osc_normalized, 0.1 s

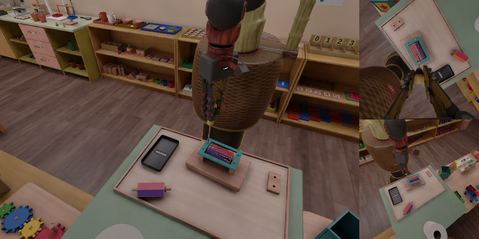R 382 33 936, 0 0 -100, 88 -48 0, 24. Camera 853 170 1312, -67 -36 -65, -47 88 0

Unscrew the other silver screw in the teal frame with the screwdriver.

[-0.001, 0.000, -0.007, 0.000, 0.000, 0.000, 0.77]
